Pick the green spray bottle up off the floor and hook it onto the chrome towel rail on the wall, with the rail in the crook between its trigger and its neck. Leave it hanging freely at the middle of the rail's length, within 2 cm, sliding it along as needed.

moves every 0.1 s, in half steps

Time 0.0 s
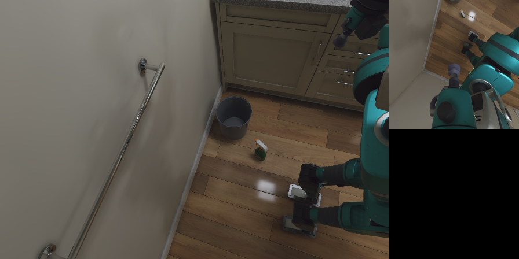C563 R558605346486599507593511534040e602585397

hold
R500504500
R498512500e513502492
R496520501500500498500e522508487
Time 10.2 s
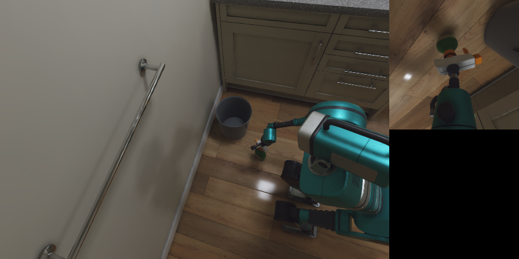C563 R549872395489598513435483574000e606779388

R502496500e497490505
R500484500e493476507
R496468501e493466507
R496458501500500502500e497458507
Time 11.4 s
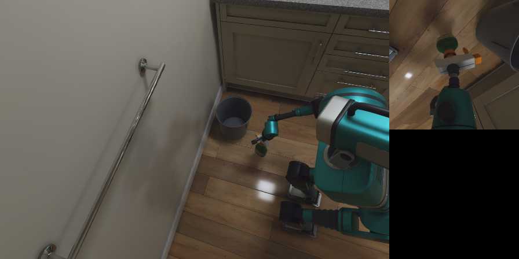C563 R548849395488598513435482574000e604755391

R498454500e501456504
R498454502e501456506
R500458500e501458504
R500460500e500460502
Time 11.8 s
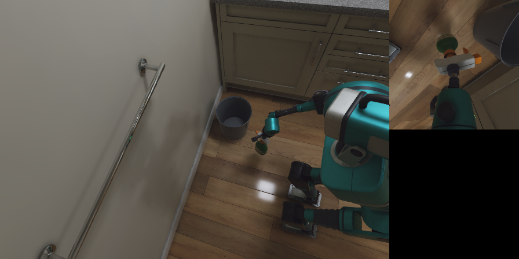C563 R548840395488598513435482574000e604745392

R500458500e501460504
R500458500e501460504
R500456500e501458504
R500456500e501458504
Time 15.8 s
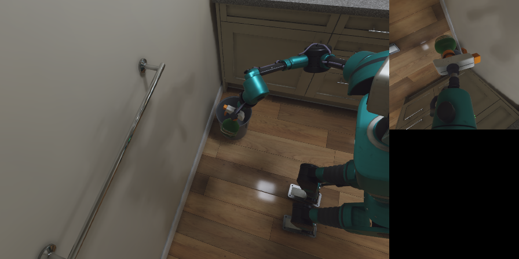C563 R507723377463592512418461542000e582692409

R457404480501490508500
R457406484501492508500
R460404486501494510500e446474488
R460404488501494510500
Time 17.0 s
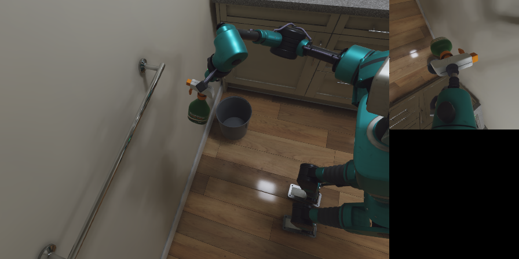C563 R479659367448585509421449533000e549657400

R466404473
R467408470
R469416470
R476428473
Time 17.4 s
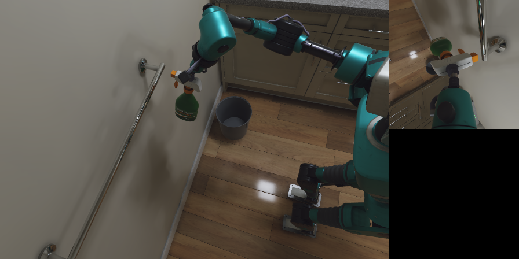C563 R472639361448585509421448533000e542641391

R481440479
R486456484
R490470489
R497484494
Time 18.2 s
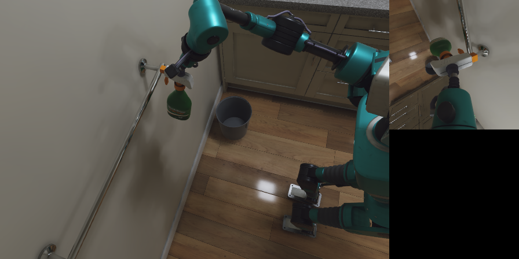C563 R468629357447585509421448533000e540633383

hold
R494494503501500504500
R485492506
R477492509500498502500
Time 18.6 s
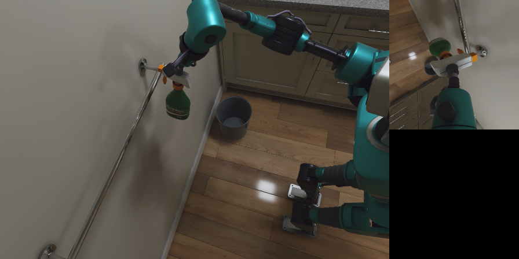C563 R466629358447584509422447533000e539632383

R471490512
R467488513
R466488513
R469492511
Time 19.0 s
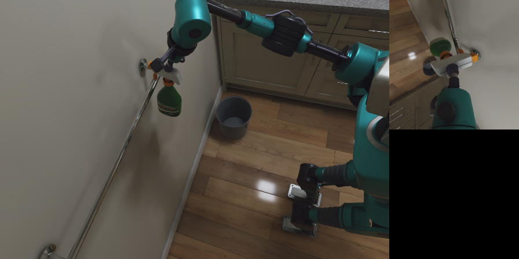C563 R459627361447585508421448532000e538627377

R475498508
R482506505502500502500
R488512502
R492516499505500503500
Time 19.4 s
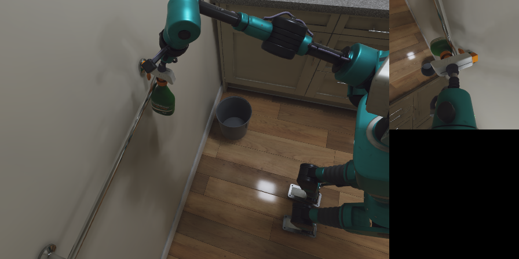C563 R455629362447584509421447532000e538626373

R494516499507500503500
R496516499506500501500
R497514496504500501500
R497512496504500501500
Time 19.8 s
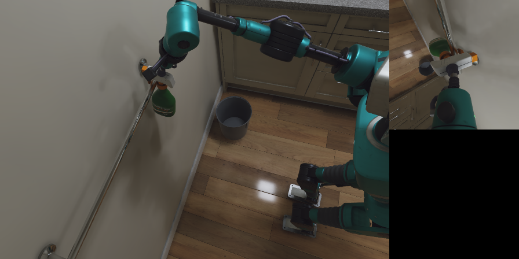C563 R453633362447584512421446530000e537628374

R496510499504500501500
R496510499504500501500
R498508498504500501500
hold
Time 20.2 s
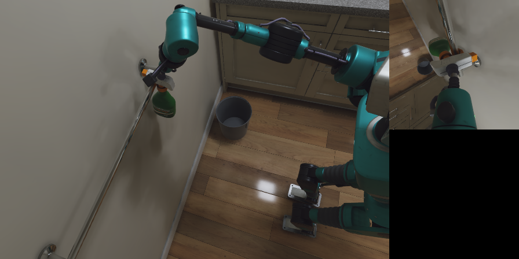C563 R452636362447584515421445528000e536630374

R500498500
hold
hold
R498500500500500500530
hold
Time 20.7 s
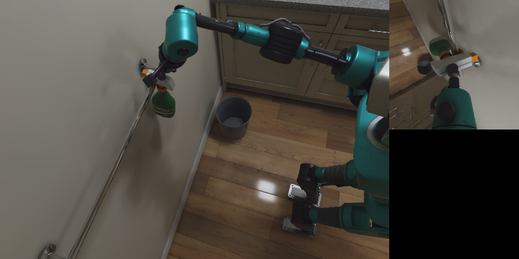C563 R452636361448584515421446528000e536629373

hold
hold
hold
hold
hold
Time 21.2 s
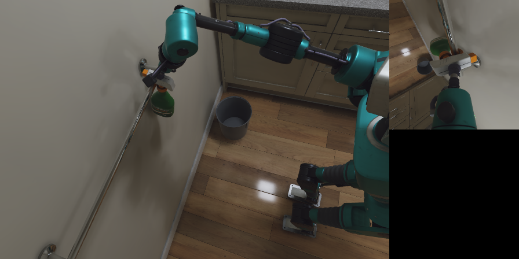C563 R452636362447584515421445528040e536629373

hold
R506494499
R516480496500500502500
R523476493503500510500
R527486492507498519500
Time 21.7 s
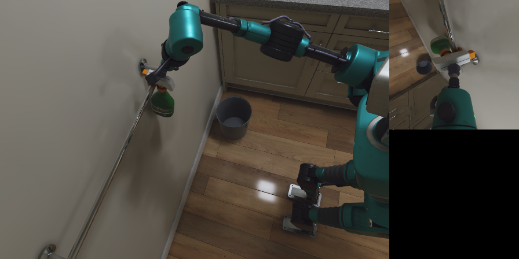C563 R455633361444581516423442527040e537630377

R529500490510498527500
R529510490511500531500e518550556
R527514490511498535500e515550546
R525514488511498535500
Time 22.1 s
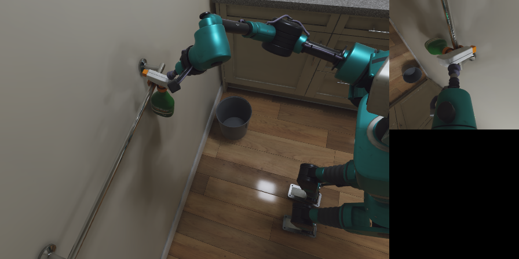C563 R461634358427565522439424521040e541640389

R525514488511498535500
R525514490513498533500
R519518493513498533500
R508522497511498535500
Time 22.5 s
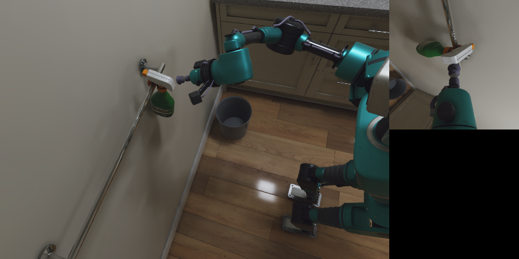C563 R466638356413541525461409513040e546647396

R498526500511498535500
R494530501511500535500
R496526499511498533500e517494520
R497520496510498527500e516418516
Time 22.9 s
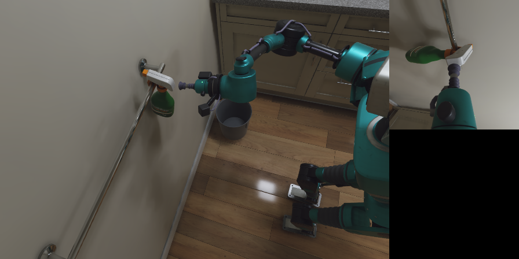C563 R466644356405515526486401504040e549652401

R498512502507500517500e513400506
R499506506e508448503
Re502486500
hold
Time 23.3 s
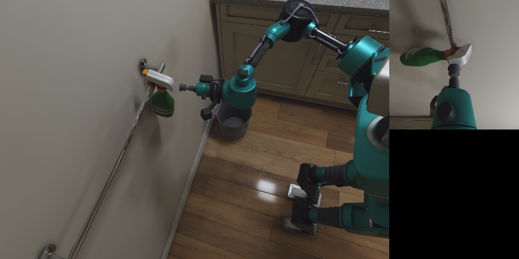C563 R466645357404507527493400501040e551639402

hold
R492500503498500498500
R483500507496500499460
R481500507
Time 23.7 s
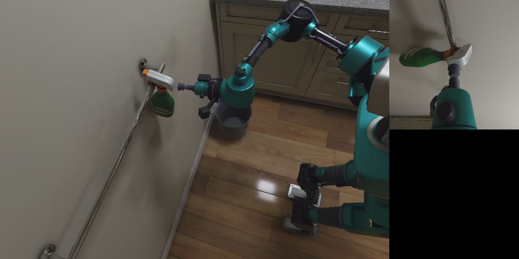C563 R464645357404508527493400503040e551639402

R483498507498500500500
R484498504498500500500
R486500504
R490500503
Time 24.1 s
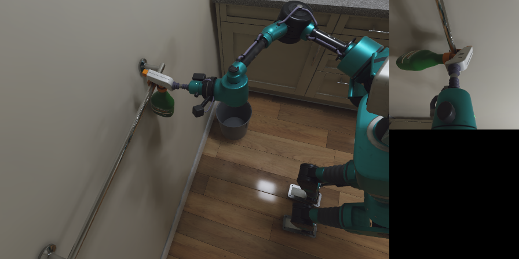C563 R460645359404508527493400504000e550639401

R492500503
R492500503
hold
hold
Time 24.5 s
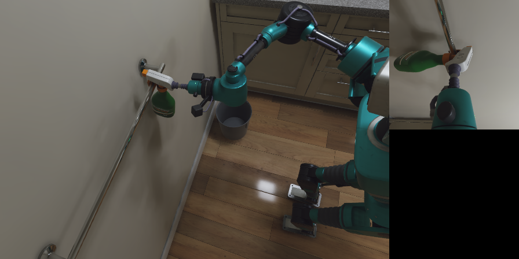C563 R460645359404508527493400504000e550639400

R492492503497500490500
R492484503495500480500
R492476503495500479500
R492472503495500480500
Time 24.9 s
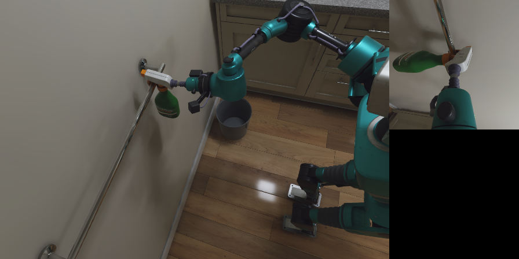C563 R459642359406520527481402507000e549636399

R492470503498500484500
R494472501498500488500
R496474499497500492500
R499478496497500496500
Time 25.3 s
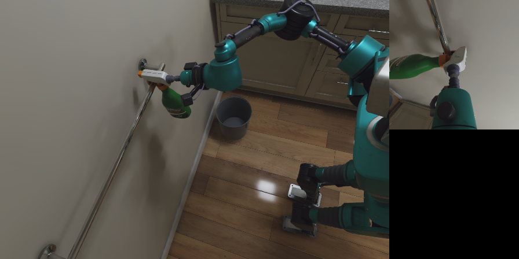C563 R458638359408530526472405509000e549632397

R503482495
hold
hold
hold
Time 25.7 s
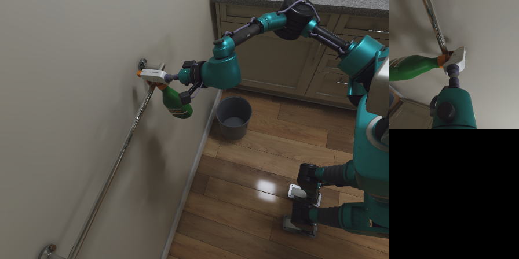C563 R457636359409531526470405510000e548631397

R504490497
R502486500
R502484500
R500488500
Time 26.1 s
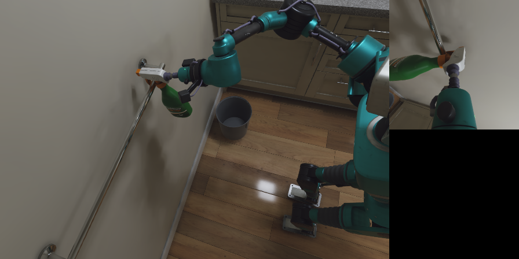C563 R457634359409531526471405510000e548631396

R500492500
hold
hold
hold
R499498492
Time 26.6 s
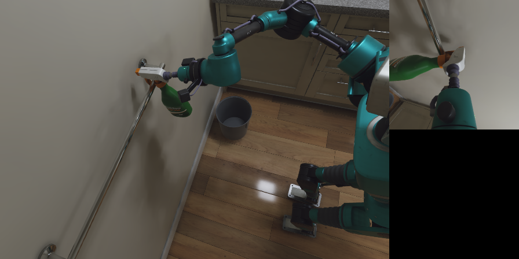C563 R457633359409531526471405510000e548630396

R495498482
R492498473
R489498465
R488498457
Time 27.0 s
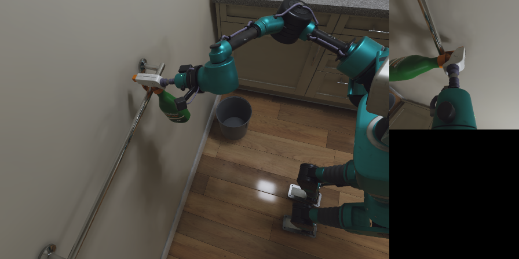C563 R455634354409531526471405510000e545630392

R485498450
R481498440
R478498434
R478498432
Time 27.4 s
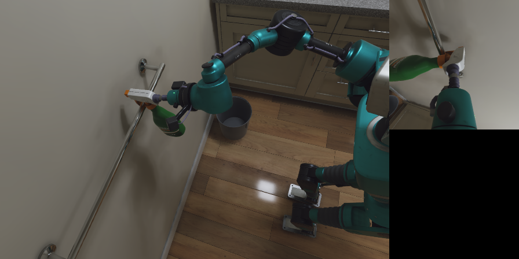C563 R451634341409531526471405510000e540629381

R478498432
R478498432
R478496432
R480496432
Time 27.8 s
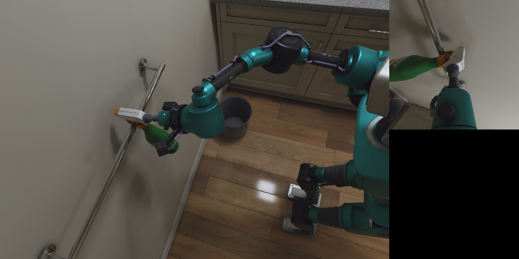C563 R445634324409531526471405510000e535628366

R480498432
R481498438e493490424
R482498446e502486429
R486498456e503492437
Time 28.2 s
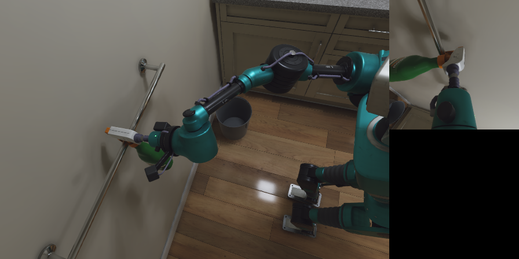C563 R441634311409531526471405510000e534627349

R488498461
R492496471
R495498479
R498504484502500502500
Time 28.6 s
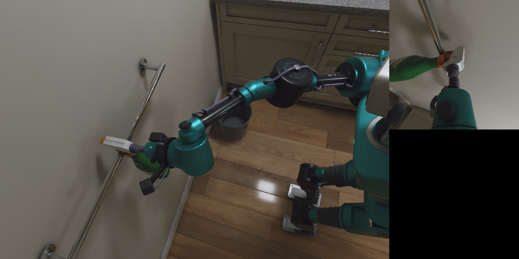C563 R439634305409531526471405510000e534627339

R501510490503502504500
R503514493503502506500
R506518497503502506500
R508522499504502512500
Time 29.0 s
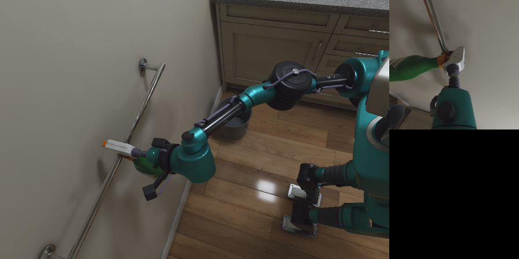C563 R439638304408526528475403508000e534629338

R512526496507500517500
R510530497507498519500e496502515
R508530497507496519500e497500510
R506526497506496515500
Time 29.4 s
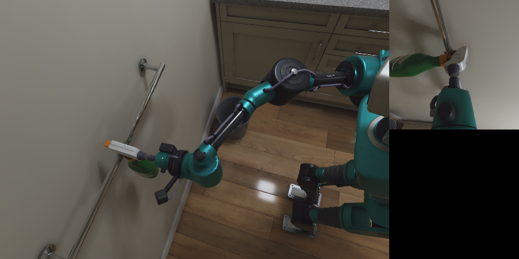C563 R441643304404510528491400503000e533629341

R504524497504498512500
R504516497
R502510498
hold
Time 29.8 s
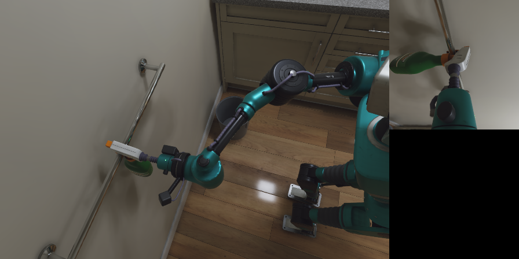C563 R441645304404505528495400502000e533631342

hold
R502506498500498498530
hold
hold
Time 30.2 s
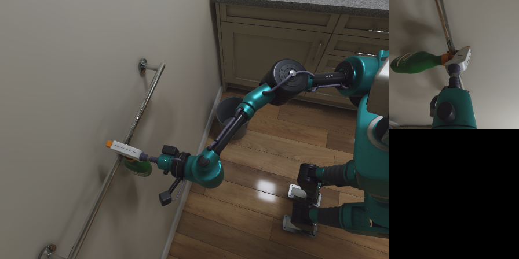C563 R441645304404505527495400502040e533631342

hold
R500500500500500500500
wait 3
R502500500
R516500498
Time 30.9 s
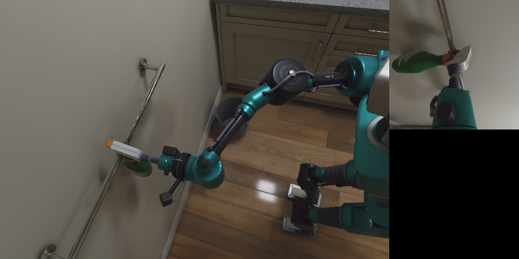C563 R441646303404506527494400502040e533631342

R531498493500500498500
R543496490499500494500
R549496489496498488500
R548498493493496481500
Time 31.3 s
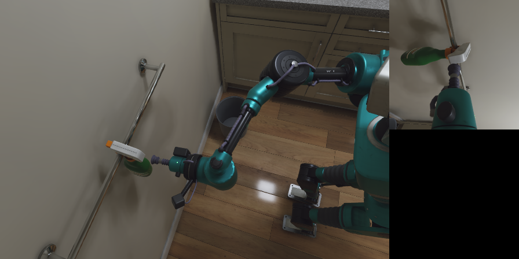C563 R450645301404510526490401503040e534627347

R546496497492494473500
R544496498491492467500
R544494498489490465500
R542496500489490465500
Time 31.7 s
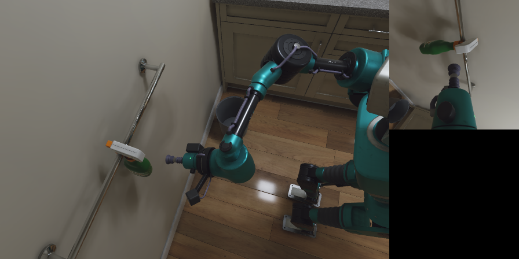C563 R460644301408534519467406508040e535623355

R542496500489492467500
R542496498489492467500
R544496498489490467500
R542496500491490467500
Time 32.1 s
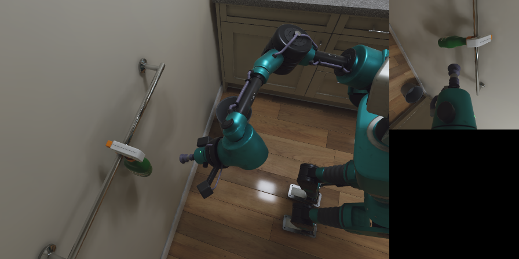C563 R470643300418556509445417512040e536622361

R538496499491492469500
R528496498493494477500
R518498499496496484500
R510500501
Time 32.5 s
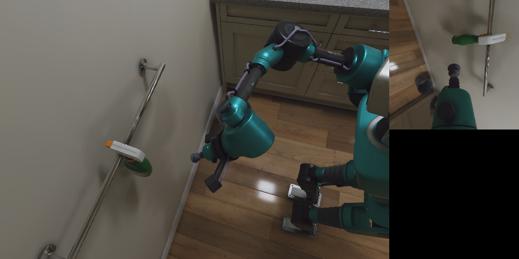C563 R477642300429570502430429513040e536622363

hold
R500500500
hold
hold
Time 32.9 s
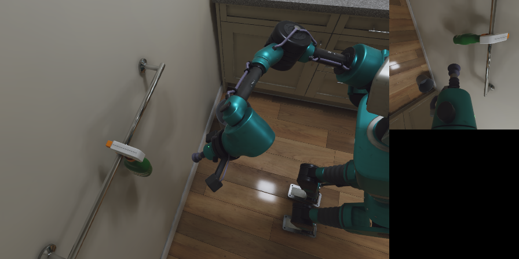C563 R477642300429571502430430513040e536622363

hold
hold
hold
hold
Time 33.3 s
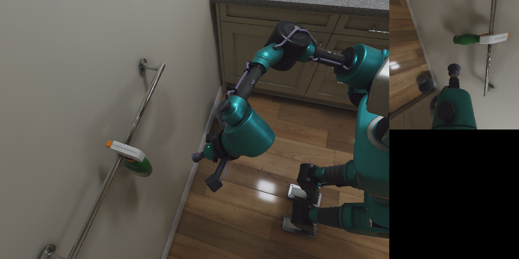C563 R477642300429571502430430513040e536622363

done
